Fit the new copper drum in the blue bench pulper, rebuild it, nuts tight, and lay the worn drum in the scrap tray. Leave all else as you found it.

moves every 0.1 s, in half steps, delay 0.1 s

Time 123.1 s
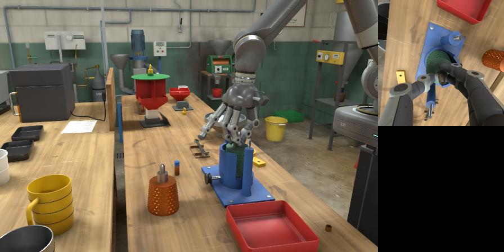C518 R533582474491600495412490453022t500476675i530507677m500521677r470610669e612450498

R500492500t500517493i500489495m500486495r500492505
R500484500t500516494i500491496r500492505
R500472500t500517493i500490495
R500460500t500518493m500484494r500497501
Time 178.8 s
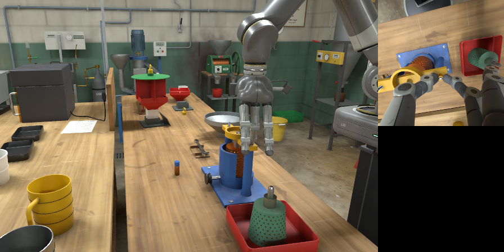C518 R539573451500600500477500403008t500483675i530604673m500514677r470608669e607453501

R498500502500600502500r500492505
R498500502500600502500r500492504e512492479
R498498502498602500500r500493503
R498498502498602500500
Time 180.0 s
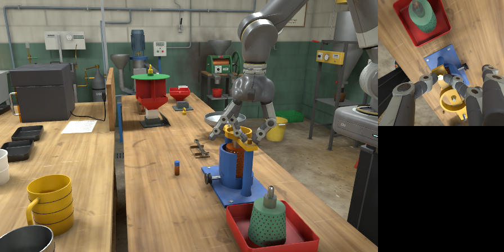C518 R539572451499600500404499529012t500480676i530602674m500516678r470597675e612449490

R500500500500416500500i500505497m500504500r500506497
R502500500500400500500i500514491m500504500r500516491
R502500498500398500500i500514491r500519489
R500500500502398500500t500499500i500508494r500518488e489508525
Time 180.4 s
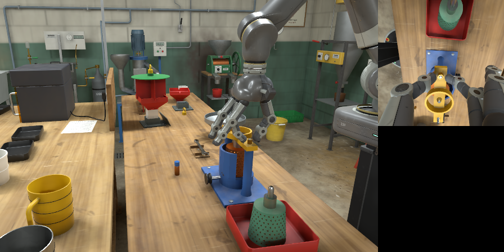C518 R539572451499600499409499459020t500477676i530613667m500521678r470611668e610450495

R500500500502398500500i500506495r500512490
R500500500500398500500i500508493r500508493
R502500498500398500500i500508493
R502500500500398500500i500506495e485512530
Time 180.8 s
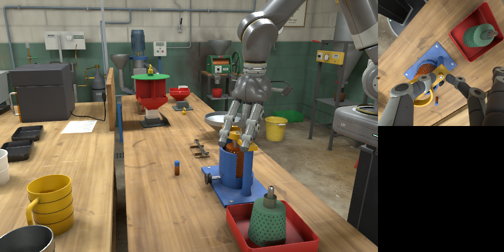C518 R539572451499600500465500406021t500476676i530621660m500521678r470623658e608452500

R500500500500398500500
R500500502500398500500i500501499r500501499
R502500500502398500500
R502500500502398500500e484518534
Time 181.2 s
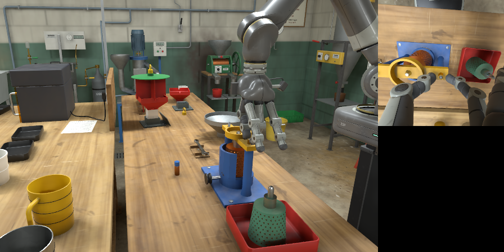C518 R539572451500600500541500409022t500476676i530624657m500521678r470624657e605454507

R500500500500398500500t500504500m500497500
R500502502500400500500t500505500m500496500
R500502500500406500500t500505500
R500502500500442500500t500505500m500496500
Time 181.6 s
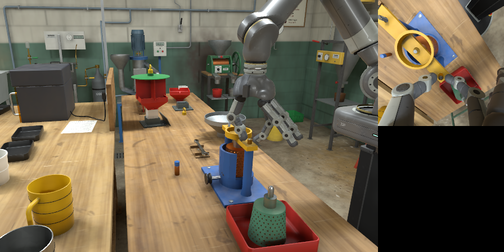C518 R539572451500600500593500463015t500480676i530624657m500518678r470624657e602459514

R500502500500480500500t500500501m500496500
R502504500t500499500m500496500
R502504500500508500500m500496500
R500502500500546500500t500504498m500498499
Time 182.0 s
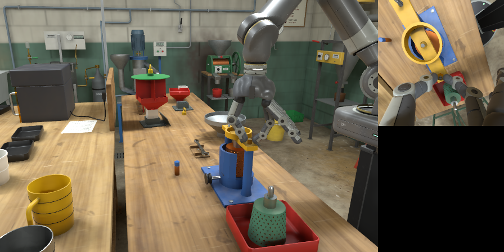C518 R539573451500600500596500471011t500480676i530624657m500515678r470624657e601459515

R500500498500584500500t500509497i500495504m500492497r500495504e510486477
R500498498500600500500t500513495i500493506m500486493r500493506
R498500498500602500500t500513495i500492506m500484493r500492506
R498498500500602500500i500492506r500492506
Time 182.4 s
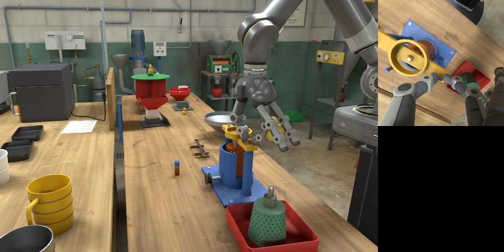C518 R539573451500600500561500421008t500482675i530620661m500514677r470620661e603457510

R498498498500602500500t500511496i500492506r500492506
R498498500500602500500i500492505r500492505
R498498500500602500500i500492505r500492505e511490477
R498498500500602500500i500492505m500484493r500492505
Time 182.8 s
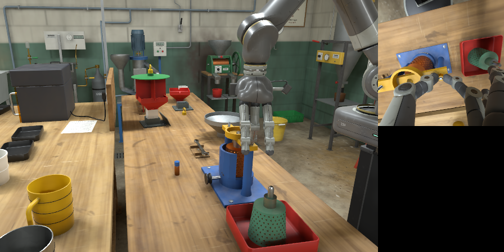C518 R539573451500600500477500403008t500483675i530608669m500514677r470609668e607453501

R498498502498602500500i500492505r500492505
R498500502500602500500i500492505r500492504
R498498502500602500500i500492504r500492504
R498498502500602500500r500493503
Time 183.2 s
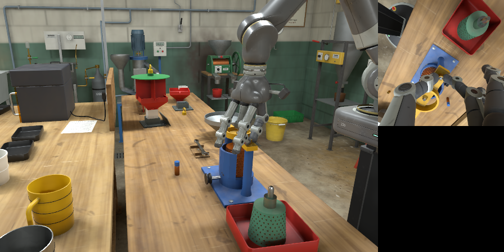C518 R539573451500600500415500447008t500483676i530599675m500514677r470599674e609451495

R498498502500602500500e508494483
R498500502500602500500i500498501
R500500504500594500500
R500498502500558502500
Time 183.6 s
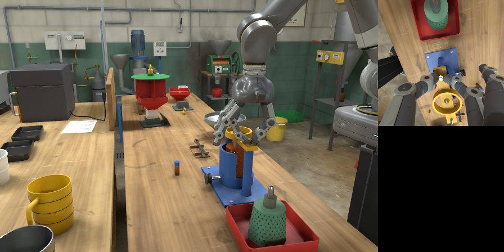C518 R539573451500600500401500513008t500483676i530596676m500514677r470595676e610450492

hold
R500498504500502500500
hold
Rt500508497m500488495
Rt500503499m500496498
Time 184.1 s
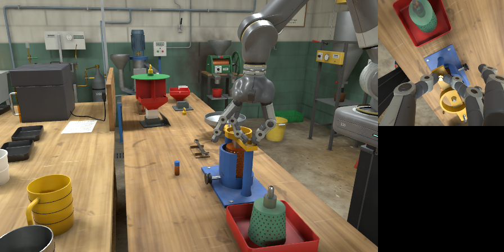C518 R539573451500600500404500530009t500482676i530595676m500514677r470595676e611449491

Rt500499500m500501500
R500496502t500498500m500502500
R500494502500492500500t500497500m500503500
R500496500500456500500t500496500m500504500
R500500500500418500500t500496500i500514492m500505500r500513493e492506519
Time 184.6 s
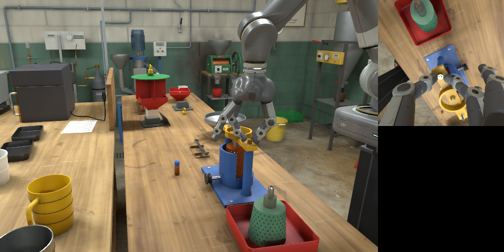C518 R539572451499600500401499516015t500479676i530595676m500517678r470595676e612449491

R500502500500400500500i500517491r500520489
R500500500500398500500i500520488
R502500498502396500500i500516489r500516489
R502500498502398500500i500512491r500511492e487508526
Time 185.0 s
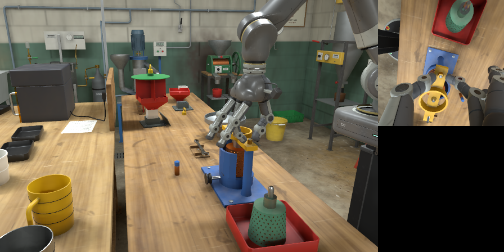C518 R539572451499600500419499442021t500476676i530617664m500521678r470615664e610450496

R500500500500398500500i500507494r500509493
R500500502500398500500i500504496
R502500500500398500500i500503497
R502500498500398500500i500504496r500501499e485514532
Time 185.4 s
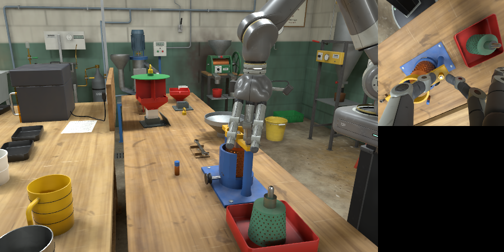C518 R539572451499600500484500401021t500476676i530621660m500521678r470624658e608452502

R500500500500398500500
R500500502500398500500
R502500500502398500500
R502500500502400500500t500505500i500503497m500497501
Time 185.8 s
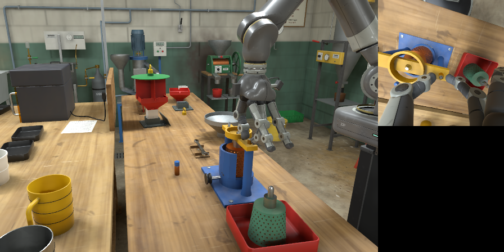C518 R539572451500600500559500419021t500476676i530621660m500521678r470624657e604455508

R500502500500400500500m500496501e482522536
R500502502500406500500t500505500m500496500
R500502502500442500500t500505500i500504496m500494500
R500502498500480500500t500505500m500494500
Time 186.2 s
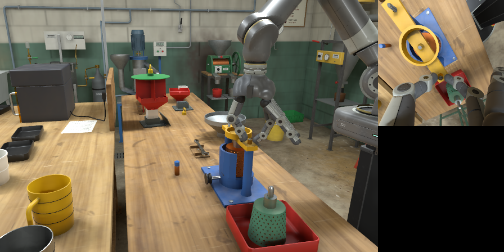C518 R539572452500600500595500468013t500481676i530620661m500517678r470624657e602459514

R500504498t500501500m500495500
R500504500500508500500t500504498m500495497
R500502500500544500500t500511495i500502499m500484492r500495504
R500502498500584500500t500518492i500498502m500474487r500493506
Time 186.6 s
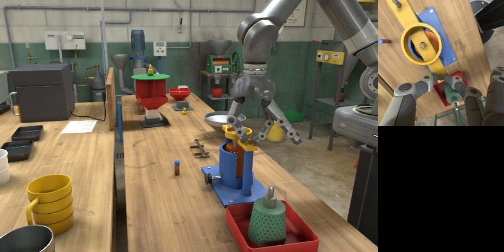C518 R539573451500600500594500465009t500482676i530620661m500515678r470624657e601459515

R500500498500600500500t500519492i500494505m500472486r500492506
R500500498500602500500i500492506r500492506e513484472
R500500500500602500500i500492506r500492506
R500500500500602500500t500518492i500494504r500492505
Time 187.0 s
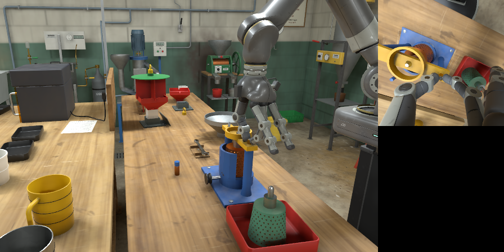C518 R539573451500600500544500410007t500484675i530614666m500514678r470615665e604456508

R500500500500602500500i500493504m500472486r500492505
R498500500498602500500i500494504r500492505
R498500500498602500500i500494504r500492505
R498500500500602500500i500494503r500492505e508492479
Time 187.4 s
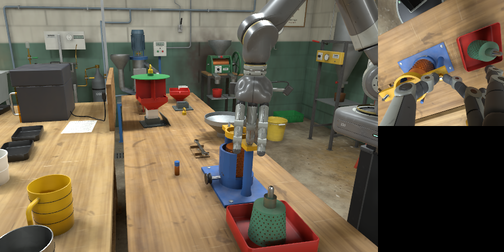C518 R539573451500600500459500409006t500484675i530606672m500514678r470604672e608452499

R498500500500602500500i500497501r500492504
R498500502500602500500i500498501
R498500502500602500500i500496502
R498500502500602500500r500498501
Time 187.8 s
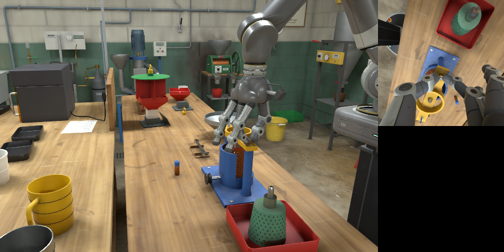C518 R539573451500600500410500456006t500484675i530602673m500514678r470596676e609451496

R498500502500602500500
R498500504500596500500t500514494i500499500m500479490e507496487
R498498504500558502500t500505498i500501500m500492497r500501500
R500498504500518502500t500499500i500502499m500501500
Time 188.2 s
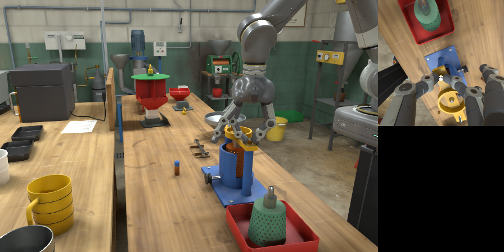C518 R539573451500600500403500526007t500484675i530598675m500514678r470595676e611449491

R500496502500502500500t500498500m500502500
R500496502500492500500t500497500m500503500
R500498500500456500500t500496500m500504500
R500500498500416500500t500495500i500512493m500505500r500513492
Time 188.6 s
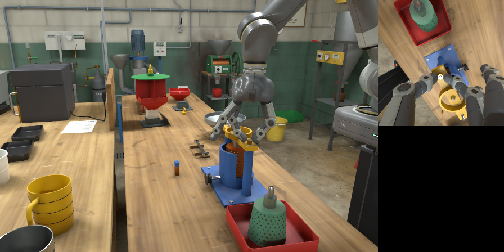C518 R539572451499600500401500516014t500480676i530599674m500517678r470596676e612449491

R500500500500400500500i500516490m500504500r500516491
R500500500500398500500t500498500i500516489r500516490e489506525
R502500500500396500500i500514489r500516489
R500500500500396500500i500510492m500501500r500512490
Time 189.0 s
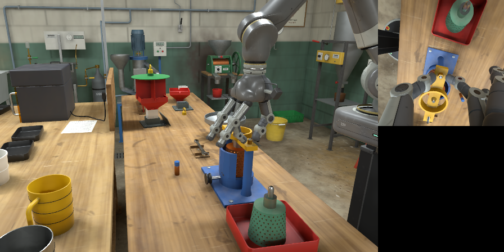C518 R539572451499600499419499442021t500476676i530617663m500521678r470615665e610450496

R502500500502398500500i500507495r500509493
R502500500502398500500r500504496e489512527
R500500500500398500500i500501499
R498500500500400500500r500505496
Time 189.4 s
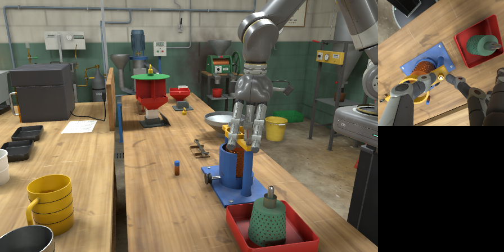C518 R539572451500600500484500401022t500476676i530624658m500522678r470621660e607453502

R502500500500400500500i500501499r500503497
R502500500500398500500r500504496e484514534
R500500500500398500500r500501499
R500500502500398500500t500504500m500496500r500501499
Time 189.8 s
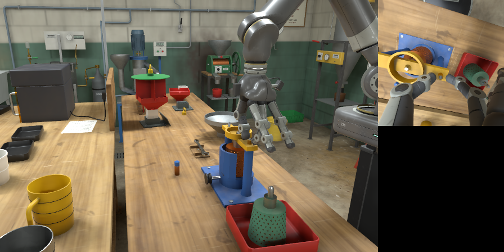C518 R539572451500600500550500413022t500476676i530625657m500522678r470624657e605455507

R500502500500398500500t500505500m500495500
R502502500502406500500t500505500m500495500
R500502500500442500500t500505500m500495500
R500502500500482500500t500505500m500495500
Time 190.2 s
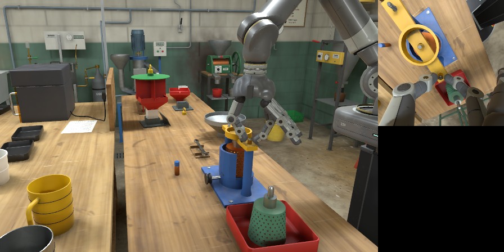C518 R539573451500600500595500468013t500481676i530625656m500517678r470625657e602458513

R502502500t500500499m500495500
R502504500500508500500t500504499i500499501m500494498r500499501
R500504500500546500500t500511495i500493506m500485493r500494505e503496492
R500502500500586500500t500518492m500476487r500493506
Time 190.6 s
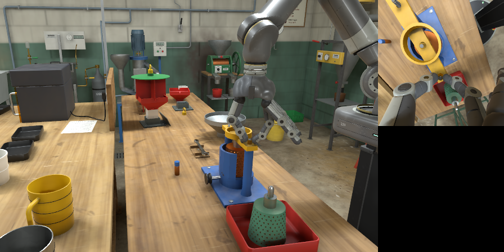C518 R539573451500600500591500458008t500482676i530623658m500514678r470623658e602458513

R500502500500602500500t500519491i500493506m500474486r500492506
R500500498500606500500i500492506m500473486r500492506
R498500500500606500500t500518492i500492506r500492506
R498500500500606500500i500492506r500492505e511488473
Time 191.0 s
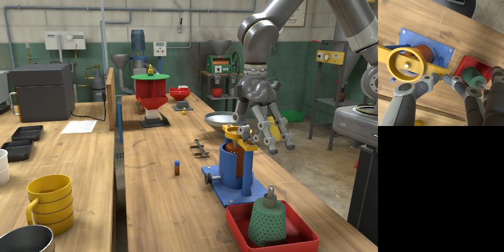C518 R539573451500600500532500405006t500484675i530614666m500513677r470613666e605454505

R498500500500604500500i500492505r500492505
R498500500498604500500i500492505r500492505
R498500500498604500500i500494504r500492505
R498500502500604500500i500494504r500492505
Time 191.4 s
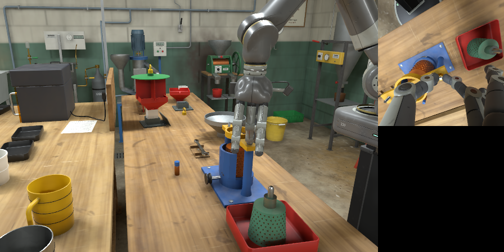C518 R539573451500600500463500407006t500484675i530605671m500513677r470605671e607452501

R498500502500604500500i500496502r500493504
R498500502500604500500i500499500e508494481
R498500502500606500500
R498502504500606500500i500498501r500499500
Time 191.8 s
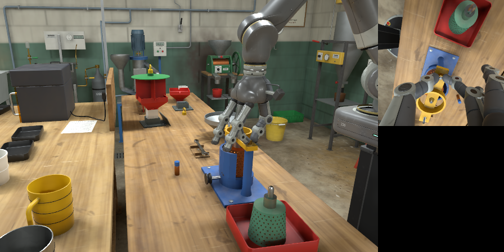C518 R539573451500600500404500471006t500484675i530602673m500513677r470597676e610450494

R500500504500604500500
R500500504500596500500
R500502504500560500500i500498501r500498500
R500500502500522500500
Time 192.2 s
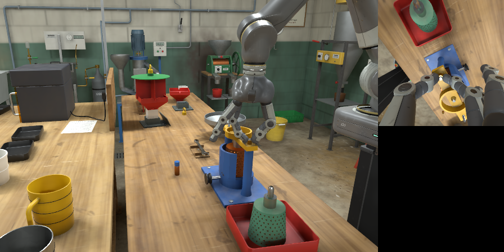C518 R539573451500600500407500536006t500484675i530599675m500513677r470596676e611449490

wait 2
Rt500513495i500499500m500480491
Rt500505498m500493497
Rt500499500i500501500m500501500
Rt500498500m500502500
Rt500497500m500503500
R500502502t500496500m500503500
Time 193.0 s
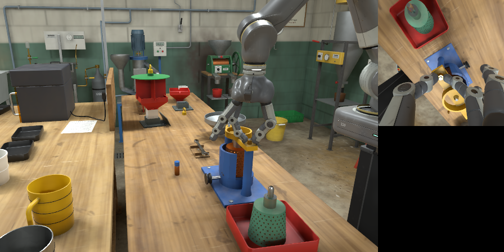C518 R539573451500600500407500538011t500481675i530599675m500516678r470594676e612449490

Rt500495500i500512493m500505500r500513493
Rt500495500i500513492r500517491
Rt500498500i500519486m500503500r500521488
Rr500514491
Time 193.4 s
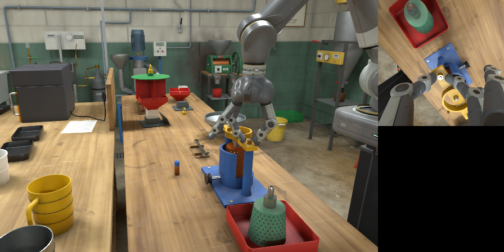C518 R539573451500600500407500538020t500476675i530610669m500520678r470607669e611449490

R500498500i500511491r500511492
R500488500i500507494r500509493
R500476500
R500472500
